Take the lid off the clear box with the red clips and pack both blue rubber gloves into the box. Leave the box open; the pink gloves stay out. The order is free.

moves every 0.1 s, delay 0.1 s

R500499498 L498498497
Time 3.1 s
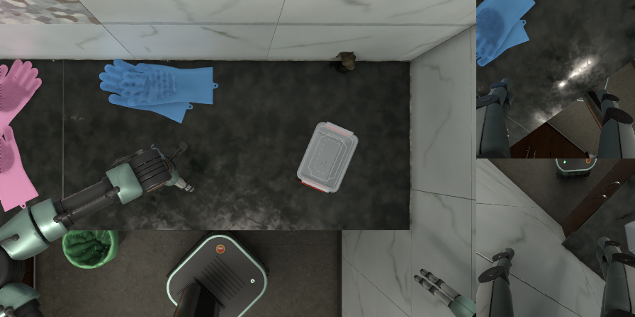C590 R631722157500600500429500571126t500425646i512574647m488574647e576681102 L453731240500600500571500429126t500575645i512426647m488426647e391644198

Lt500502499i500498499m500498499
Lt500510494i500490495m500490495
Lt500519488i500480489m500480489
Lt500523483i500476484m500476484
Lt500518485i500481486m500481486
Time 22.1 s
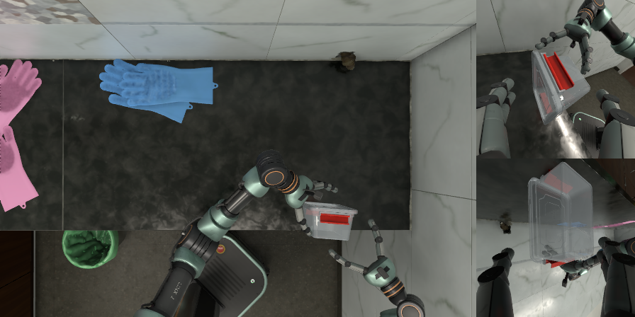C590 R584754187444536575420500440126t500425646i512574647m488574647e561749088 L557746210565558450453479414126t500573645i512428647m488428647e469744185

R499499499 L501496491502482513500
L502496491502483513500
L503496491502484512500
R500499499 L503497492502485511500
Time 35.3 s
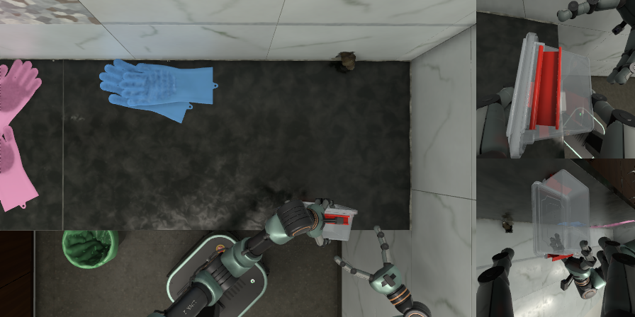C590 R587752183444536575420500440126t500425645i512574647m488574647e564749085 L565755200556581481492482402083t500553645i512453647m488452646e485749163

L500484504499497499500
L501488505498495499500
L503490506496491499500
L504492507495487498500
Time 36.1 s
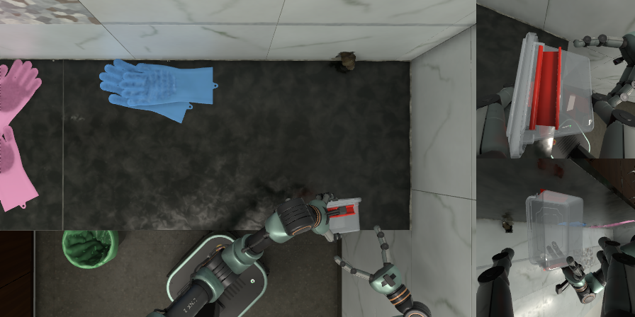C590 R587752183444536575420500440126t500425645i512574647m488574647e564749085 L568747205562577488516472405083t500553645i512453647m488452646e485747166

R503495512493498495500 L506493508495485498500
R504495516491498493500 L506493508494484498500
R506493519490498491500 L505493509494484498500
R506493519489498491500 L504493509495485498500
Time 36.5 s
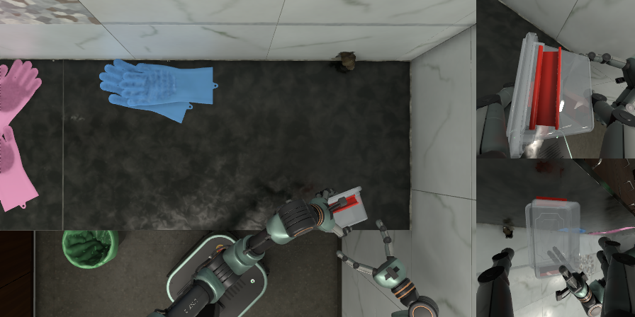C590 R588751187445544571421500439126t500425645i512574647m488574647e566744093 L571745209566575495534465413083t500553645i512453647m488452646e487747166

R505494518490498492500 L505493508495486498500
R504494516491498492500 L504494506495487498500
R503495512493499494500 L503495505497490499500
R501496507495500496500 L502496502498494499500
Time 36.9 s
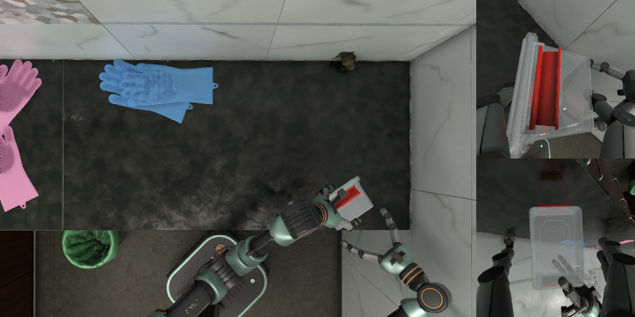C590 R591749196450563559424500436126t500425645i512574647m488574647e569732104 L573742214568573505553456428083t500553645i512453647m488452646e488746165

R500497502
L499499499500499500500
hold
hold
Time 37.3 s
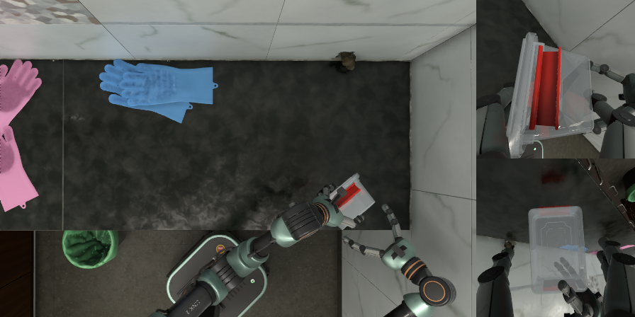C590 R592748198452567556424499435126t500425645i512574647m488574647e569728107 L574741215568573508557454432083t500553645i512453647m488452646e489745165

hold
hold
hold
hold
hold
hold
hold
hold
hold
hold
Li500521497
hold
hold
hold
Lm500522499
hold
hold
Lt500477499
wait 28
Lm500522498
hold
hold
hold
hold
hold
hold
R498499500
R495502504
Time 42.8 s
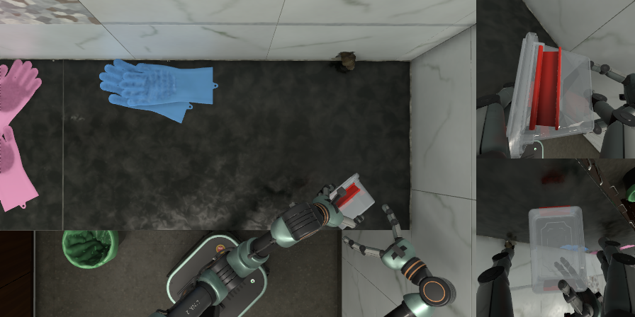C590 R592748198452567557424499436126t500425645i512574647m488574647e569728107 L574741215568573508557454432083t500553645i512454646m488452647e489745164

R491504509
R488506511
R487506512
R487506512
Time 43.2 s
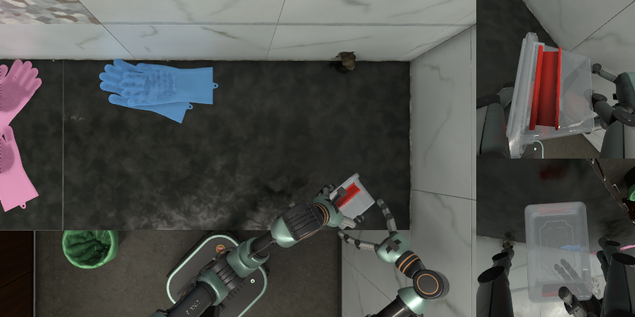C590 R589751203452567557424499435126t500425645i512574647m488574647e567728109 L574741215568573508557454432083t500553645i512454646m488452647e489745164

R488506512
R489506510
R491504508
R494501504
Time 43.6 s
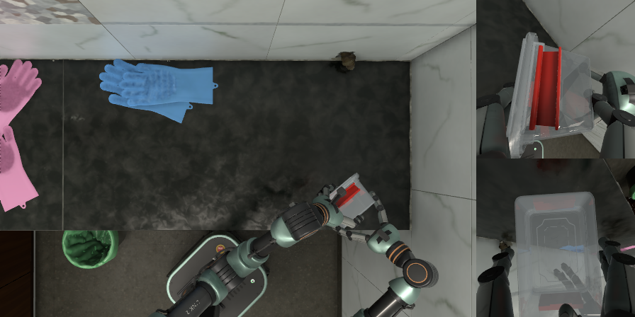C590 R584754208452567556424499436126t500425645i512574647m488574647e564726112 L574741215568573508557454432083t500553645i512454646m488452647e489745164

R497499501
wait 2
Rt500504500i500496500
Rt500512500i500488500
Rt500512500
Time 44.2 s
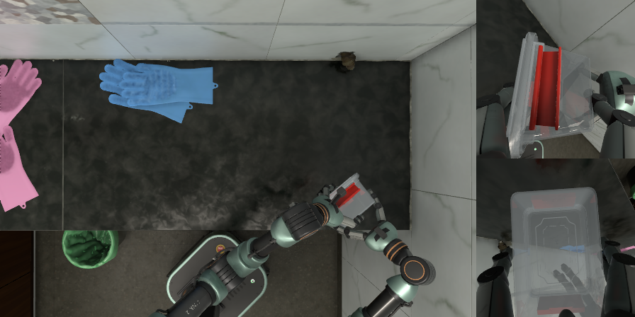C590 R583754209452567557424499435126t500428646i512571647m488574646e564726112 L574741215568573508557454432083t500553645i512454646m488452647e489745164

Rt500510499i500489499
Rt500507500i500503500
Rt500499501i500497501m500495502
Rt500508504i500488503m500487504
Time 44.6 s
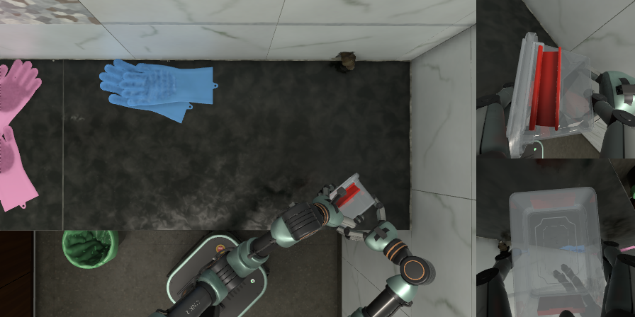C590 R583754209452567557424499436115t500438645i512566646m488575646e564726112 L574741215568573508557454432083t500553645i512454646m488452647e489745164

Rt500518504i500481503m500480506
Rt500521503i500482502
Rt500522502i500481502m500487503
Rm500489502
Rm500490502
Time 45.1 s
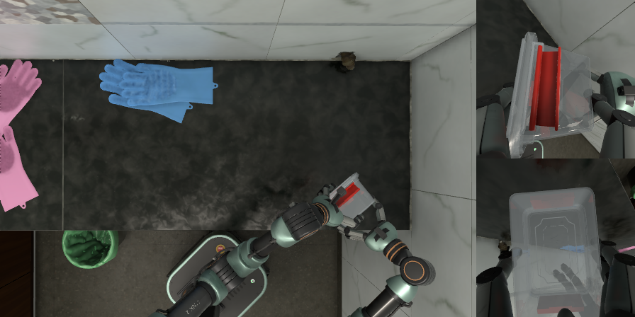C590 R583754209452567557423500436109t500438647i512562647m488565649e564726112 L574741215568573508558454432083t500553645i512453646m488452647e489745164

Rt500522501m500491502
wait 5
Lt500483500i500516499m500517499
Lt500494500i500505500m500506500
Lt500501500i500499500m500499500
Lt500502500i500498500m500498500
L499498499t500503500i500497500m500497500
Lt500504500i500497500m500497500
Lt500511500i500486500m500488500
Lt500511500i500486500m500485500
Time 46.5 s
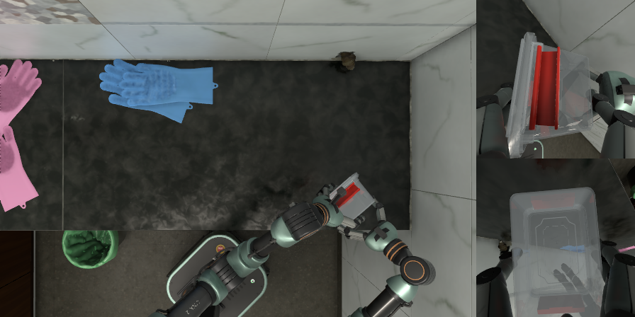C590 R583754209452567557424500436109t500438647i512562647m488566648e564726112 L574741215568573508557454432091t500557645i512449646m488447646e489745165

Ri500480502m500491502 Lt500506500i500490500m500486499
Lm500494499
Lt500498500m500501500
Lm500503501
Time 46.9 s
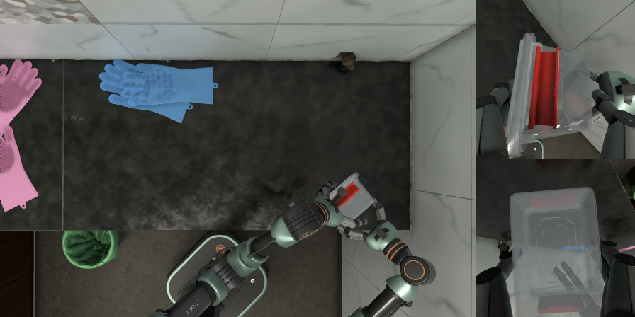C590 R583754209452567556424499436109t500438647i512562647m488565648e564726112 L574741215568573508557454432114t500566645i512436647m488432646e489745165

Lm500503501
hold
hold
Lm500501500
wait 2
Ri500479502m500493502 L499498499t500503501i500497500m500498500
L494493498m500497500
L487487498
L483483497t500501500
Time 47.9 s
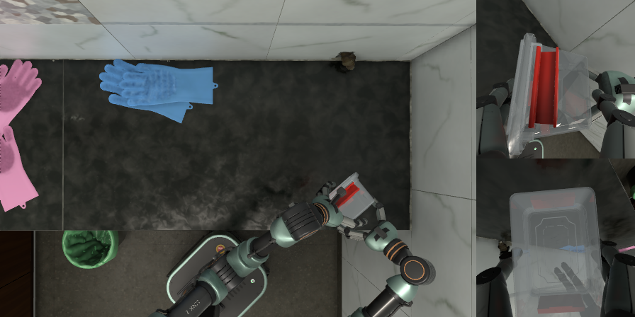C590 R583754209452567556424499436109t500438647i512562647m488566648e564726112 L573740215568573508557454432116t500567646i512434647m488434647e489745165

L482483496
L482487497501503498500
L483492497502506495500t500504500i500496500m500496500
L485498497503511490500t500511497i500487497m500488497
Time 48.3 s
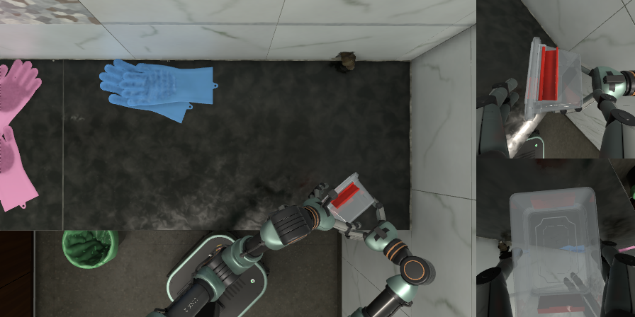C590 R583754209452567556424499436109t500438647i512562647m488566648e564726112 L566734214569572507555454431118t500568646i512433647m488433647e486746168

L486502498504515486500t500519491i500480491m500480491
R497499496502499501500 L485505498505517484500t500520489i500481489m500481489
R496499493503499502500 L485506497505518483500
R494499489505500504500 L487508497505518483500
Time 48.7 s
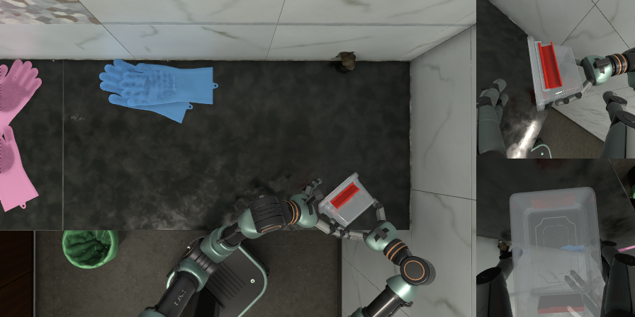C590 R583754209451566557424500435109t500438647i512562647m488566648e564726112 L560734213581558496531451419126t500585639i512416640m488416640e469752174

R492499487507499506500 L488509497505518483500t500502498
R492500485508499507500 L489509498505518483500
R492499486508499507500 L491509500505517483500
R492499485508499507500 L494511502505518484500
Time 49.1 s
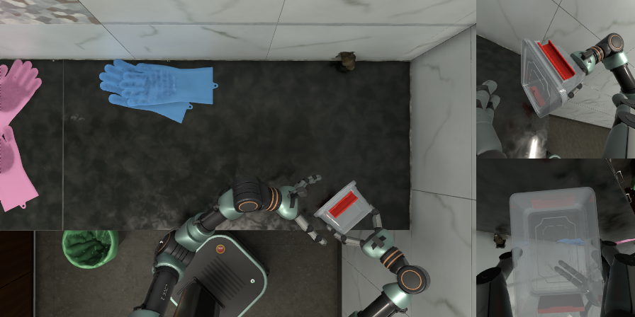C590 R580754204446557562424500434109t500438647i512562647m488566648e562735107 L555738212590537476496454411126t500592634i512409635m488409635e451754179

R492499486508499507500 L495512503506518485500
R492500486507499507500 L497513504508518484500
R493500487507499506500 L499514505508518484500
R494499489506499505500 L501515507508518485500
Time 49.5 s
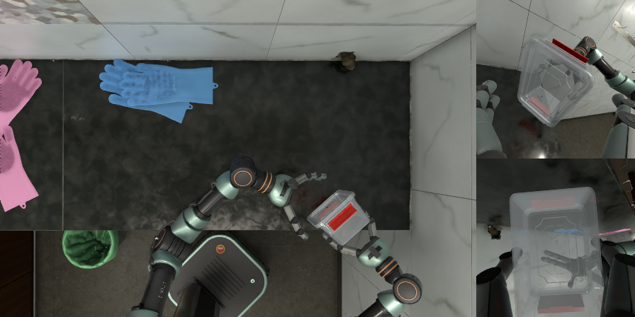C590 R576754199440544567425500434109t500438647i512562647m488566648e559742100 L553743214587519455463467413126t500592634i512409635m488409635e450751182

R496499493504499504500 L503514508508517486500
R498499496 L503512507507515488500
L503511506506512489500
L502510505506510491500
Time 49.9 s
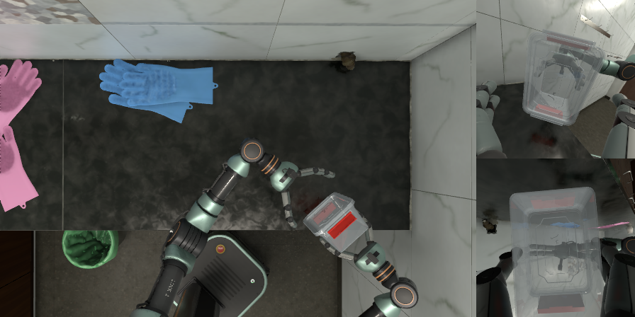C590 R575754196437537569426500433109t500438647i512562647m488566648e558745097 L553749217577508437439485423126t500592634i512409635m488409635e463743189

L501507503505509493500
L500503501504507495500
Ri500478502m500494502 L500501498
hold
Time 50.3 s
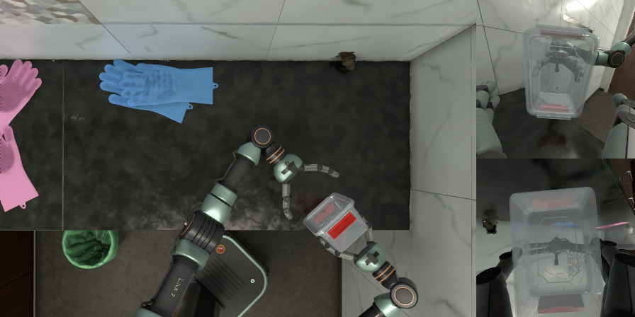C590 R574754196437537569426500433109t500438647i512562647m488566648e558745097 L554753219567503426426500433126t500592634i512409635m488409635e474730196

hold
hold
R500498499
hold
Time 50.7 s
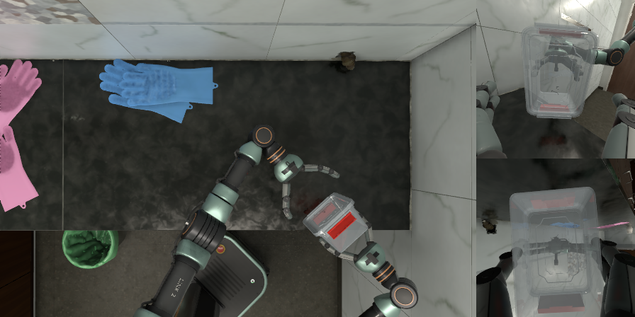C590 R574754196437537569426500433109t500438647i512562647m488566648e558745097 L554753219567503426426501433126t500592634i512409635m488409635e474730197

hold
L499498497
hold
hold
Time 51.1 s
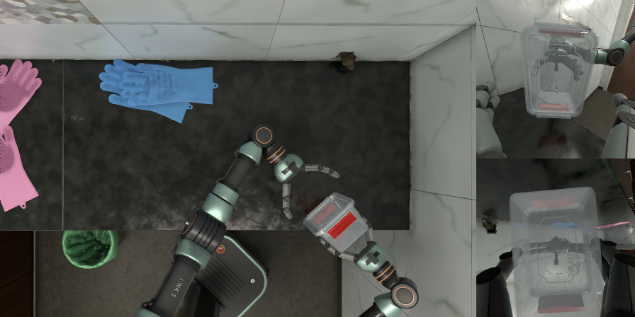C590 R575754196437537569426500433109t500438647i512562647m488566648e558745097 L554753219567504426426500433126t500592634i512409635m488409635e474730196

L504499492500500499500i500501501m500501501
L509499486t500499501
L513500481499499498500t500493504i500505503m500506503
L515500480499499497500t500499501i500501501m500502501
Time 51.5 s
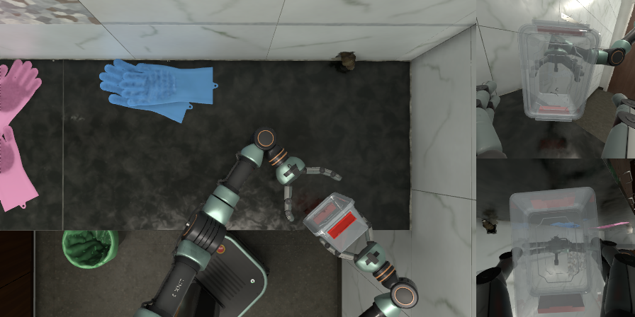C590 R575754196437537569426500433109t500438647i512562647m488566648e558745097 L556753216567503426426501433126t500592634i512410636m488410636e475732195

L513499482t500493504i500506503m500506503
L511498485t500501500i500500501m500499500
L509499488t500495503i500505503m500504502
L506499490t500503498i500497499m500497499
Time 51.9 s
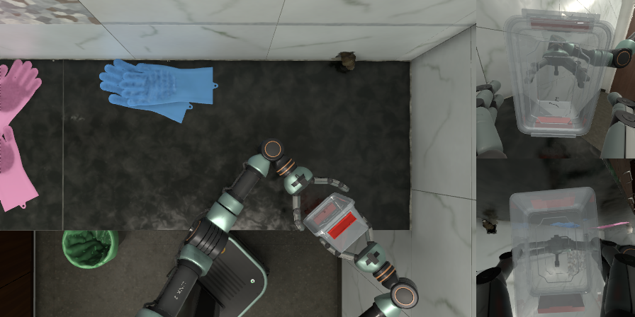C590 R575754196437537569426500433109t500438647i512562647m488566648e558745097 L562754210567501426426502433126t500587637i512413638m488414638e476737190

L503499493
Lt500504498
Ri500477502m500495501
Lt500498502i500505504m500504503
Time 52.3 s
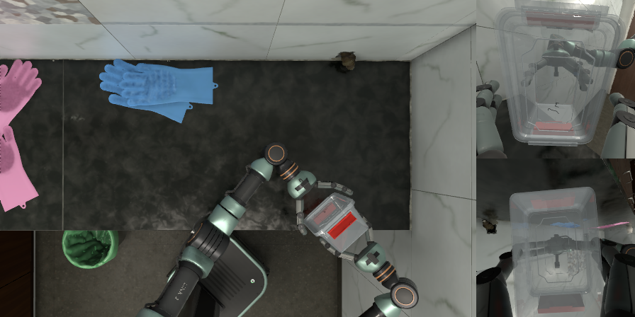C590 R575754196437537569426500433109t500438647i512562647m488566648e558745097 L564754207567501426426502433126t500589636i512411638m488412637e477738188

Lt500489507i500513508m500512508
Lt500488508i500514508m500512508
L499498498t500488507i500514506m500513506
Lt500494502i500504501m500513503
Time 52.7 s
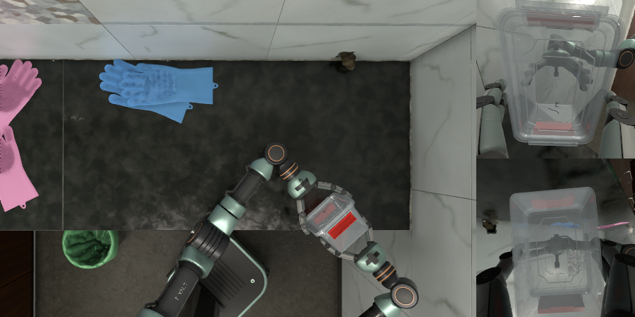C590 R575754196437537569426500433109t500438647i512562647m488566648e558745097 L564754207567501426426502433126t500582642i512421644m488421644e477738188

Lt500494502i500505502m500506502
Lt500485505i500512504m500510504
Lt500477508i500518506m500516506
hold
Li500519506m500518506
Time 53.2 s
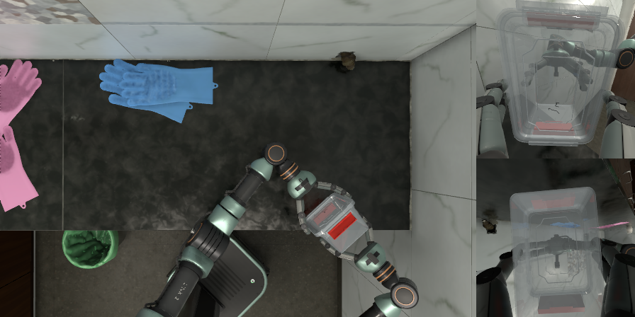C590 R575754196437537569426500433109t500439647i512563647m488566648e558745097 L564754207567501426426502433126t500580642i512423644m488423644e476738188

Lt500478507
Li500518506
hold
L499498499
L495498503
L490499509
L486499513
L486498513
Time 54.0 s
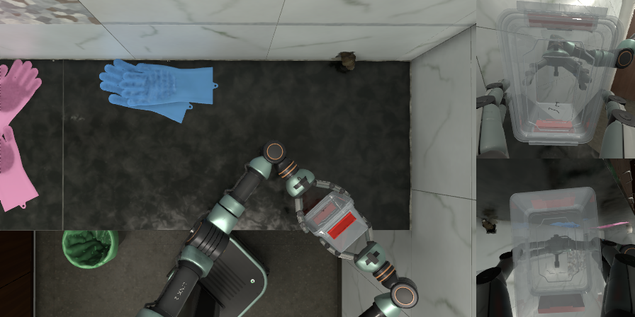C590 R575754196437536569426500433109t500439647i512563647m488566648e558745097 L562754209567501426426502433126t500580642i512424645m488424645e476737190

L487498512
L489498509
L493499504
hold
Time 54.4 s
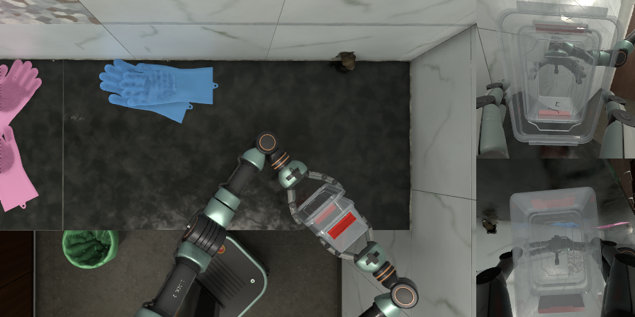C590 R575754196437537569426500433109t500439647i512563647m488566648e558745097 L557754215567500426426502433126t500580642i512424645m488424645e475734193

hold
hold
hold
L490500499504500503500
L479503501508499506500
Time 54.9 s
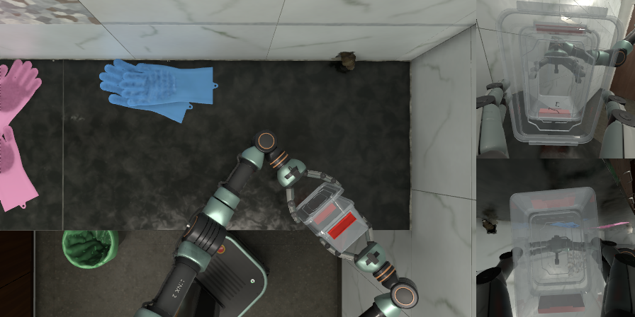C590 R575754196437537569426500433109t500439647i512563647m488566648e558745097 L557754215567501426426502433126t500580642i512424645m488424645e475733194

L466505504513498509500
L458506506516498511500
L452508506518499514500
Ri500475502m500496501 L451509506519500515500
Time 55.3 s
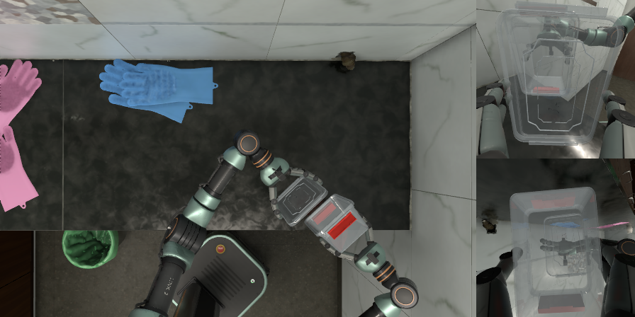C590 R574754196437536569426500433109t500439647i512563647m488566648e558745097 L541757218567527431427505431126t500580642i512424645m488424645e460742192

L451509507520500516500
L451509507520501517500
L453509506519502517500
L453510506520503517500
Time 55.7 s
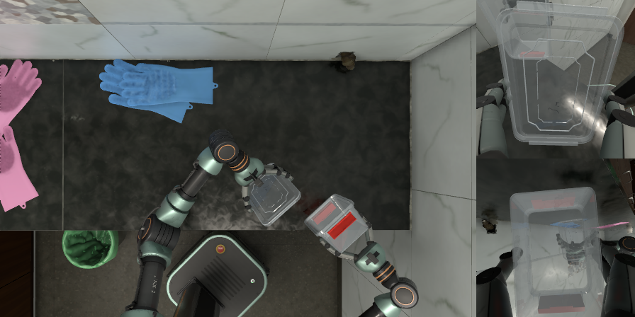C590 R574754196437537569426500433109t500439647i512563647m488566648e558745097 L519763222556561444426507434126t500580642i512424645m488424645e442744192

L453510506520504516500
L454509505519505516500
L455509505519506517500
L454510506519506517500
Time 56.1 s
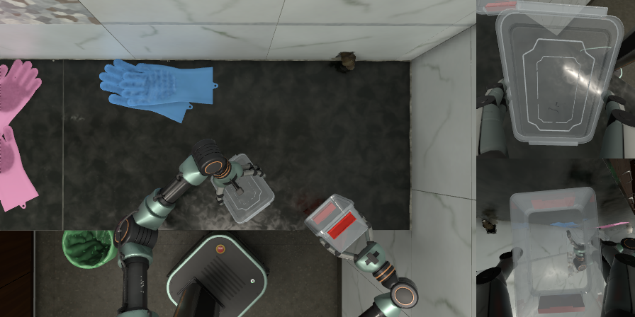C590 R574754196437537569426500433109t500439647i512563647m488566648e558745097 L498768226534587464420507441126t500580642i512424645m488424645e426741192

L454510506519508515500
L453511505519510515500
L458514504517509514500
L464518503516508512500
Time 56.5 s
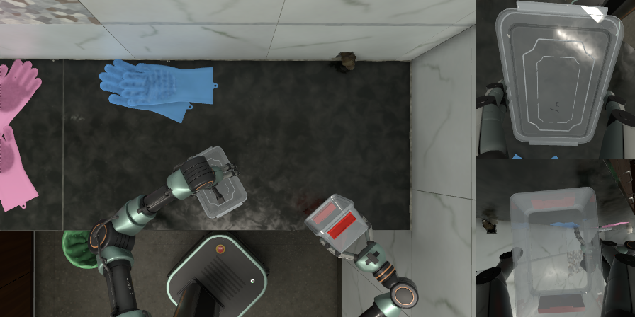C590 R574754196437537569426500433109t500439647i512563647m488566648e558745097 L478774229510599488412503453126t500580642i512424645m488424645e411736191

L477526502510505508500
L491531500503502503500
L498529499m500516506
L500520499
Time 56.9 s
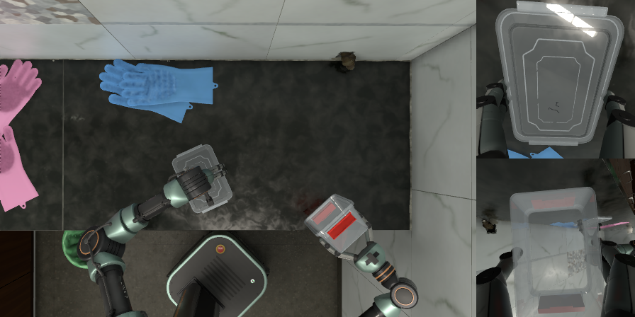C590 R574754196437537569426500433109t500439647i512563647m488566648e558745097 L469786231500600500409500459126t500580642i512424645m488424645e404736186

L500515498
L499512498
L500507498
Lt500482506i500514505m500513504
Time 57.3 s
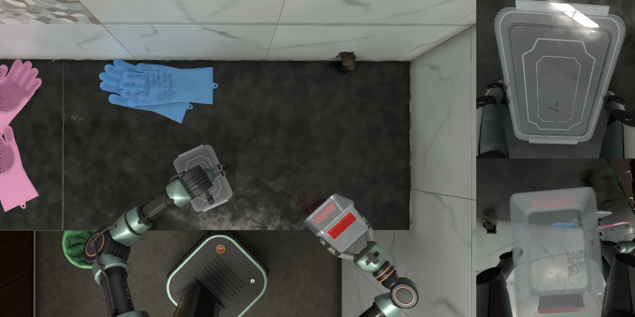C590 R574754196437537569426500433109t500439647i512563647m488566648e558745097 L469793231500600500409500459126t500580642i512424645m488423645e406741182

Lt500493503i500505502m500505502
Lt500501500i500499500m500499500
Lt500502500i500498499m500498499
Lt500502499i500497498m500497498
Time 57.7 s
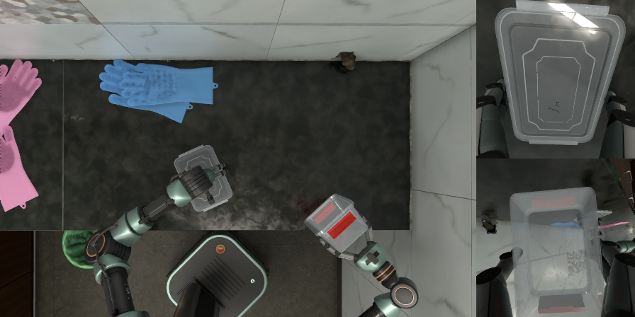C590 R574754196437537569426500433109t500439647i512563647m488566648e558745097 L469793231500600500409500458126t500582641i512422644m488421644e407741182

Lt500503498i500496497m500496497
Lt500511492i500488492m500489493
Lt500508494i500490494m500492495
Lt500504497i500495497m500495497
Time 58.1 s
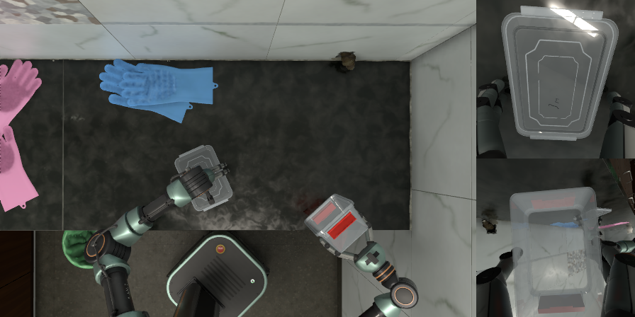C590 R574754196437537569426500433109t500439647i512563647m488566648e558745097 L469793231500600500409500458126t500589637i512414639m488415640e407741182

Lt500499501m500499499
Lt500498501
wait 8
L500498499
hold
hold
L500499499
L500498499
L500490499
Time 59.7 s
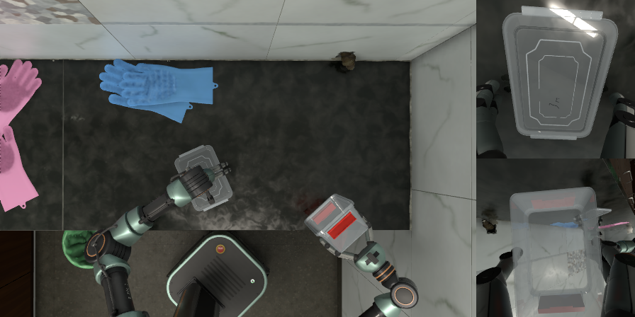C590 R574754196437537569426500433109t500439647i512563647m488566648e558745097 L470793231500600500409500458126t500589636i512412638m488412638e407741182

L500479498
Ri500474503 L503466498
L508457497499499499500
L519462496493496495500
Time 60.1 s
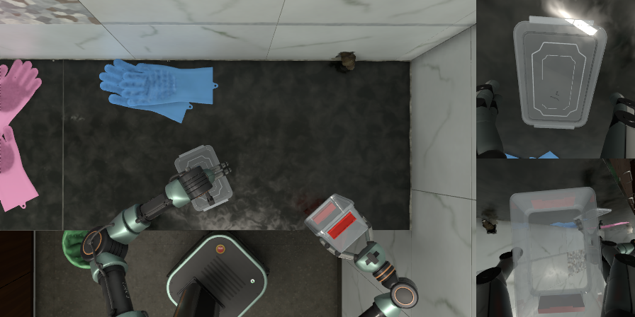C590 R574754196437537569426500433109t500439647i512563647m488566648e558745097 L470785231500600500409500458126t500589636i512412638m488412638e406737185

L531472496485492489500
L540482495481490486500
L544485494480489485500
L545487493480491484500
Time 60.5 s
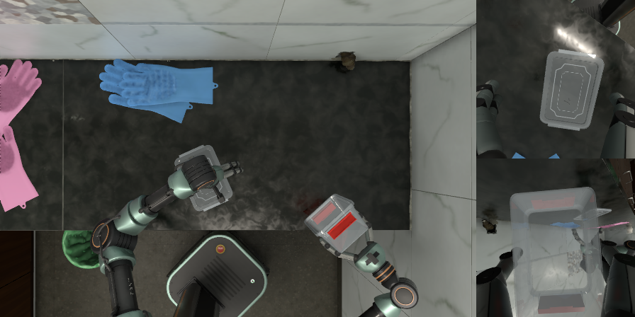C590 R574754196437537569426500433109t500439647i512563647m488566648e558745097 L480773230512598486413503451126t500589636i512412638m488412638e415738191

L544487493480494484500
L544487493480495483500
L545488493480495482500
L546489493480496483500
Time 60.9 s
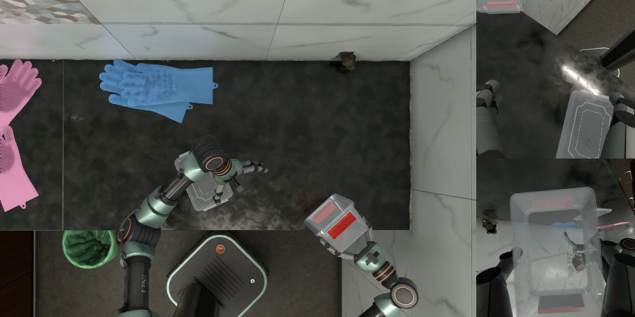C590 R574754196437537569426500433109t500439647i512563647m488566648e558745097 L503766226540581457421505438126t500589636i512412638m488412638e430741194

L546488493481497483500
L547488492480498482500
L546488492480498482500
L547488492480499483500
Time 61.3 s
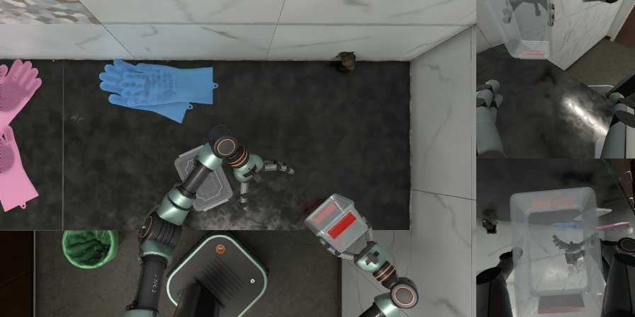C590 R574754196437537569426500433109t500439647i512563647m488566648e558745097 L521762224558556440426506433126t500589636i512412638m488412638e445743194

L548489493481501484500
L542490492484501486500
L535492490486501489500
L530494490488501491500
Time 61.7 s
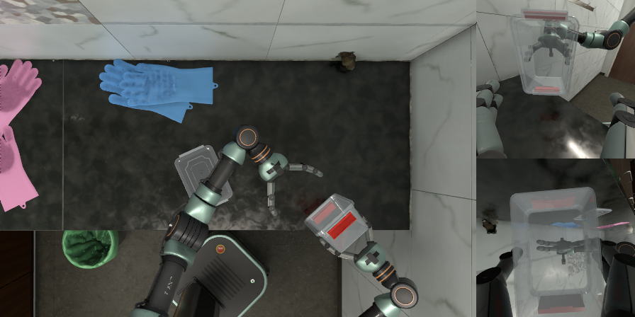C590 R575754196437537569426500433109t500439647i512563647m488566648e558745097 L545756220567516428426504433126t500589636i512412638m488412638e464738194

L527494486492500494500
L524496482497500497500
L520498480
L518498479
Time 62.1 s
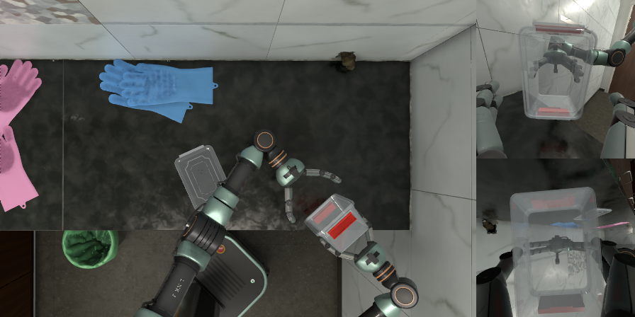C590 R575754196437537569426500433109t500439647i512563647m488566648e558745097 L557754215567500426426502433126t500589636i512412638m488412638e475733194

L515499481
L512499484
L506498491
Lt500496503i500506504m500505504
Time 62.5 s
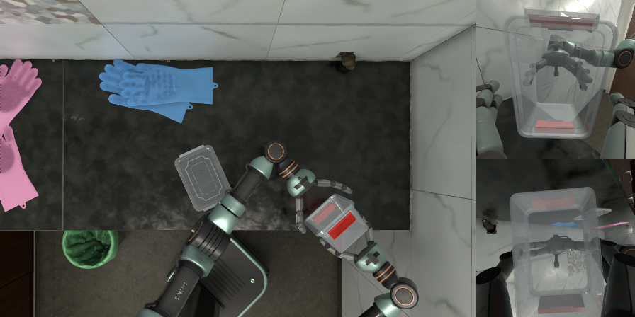C590 R575754196437536569426500433109t500439647i512563647m488566648e558745097 L564754208567500426426503433126t500589636i512412638m488412638e477737189

Lt500490507i500513508m500512508
Lt500489507m500513508
Lt500489507i500512506m500514506
Lt500490504i500511503m500514503
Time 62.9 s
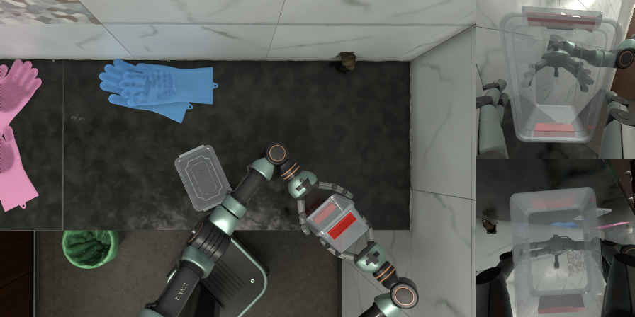C590 R575754196437537569426500433109t500439647i512563647m488566648e558745097 L565754207567500426426502433126t500581642i512421644m488421644e477737188

Lt500503498i500511502m500503501
Lt500496501i500501501
Lt500488505i500503502m500506503
Lt500479508i500509504m500512505
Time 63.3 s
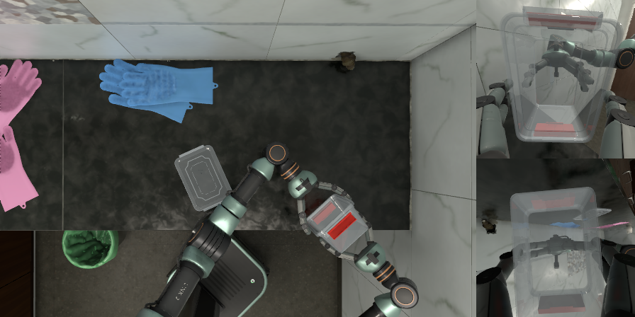C590 R575754196437536569426500433109t500439647i512563647m488566648e558745097 L565754207567500426426502433126t500581642i512428646m488426646e477737188

Li500513505m500514505
Lt500476508i500518505m500519505
L500499498500499500500m500520504
Li500517504m500519504
Lm500517504
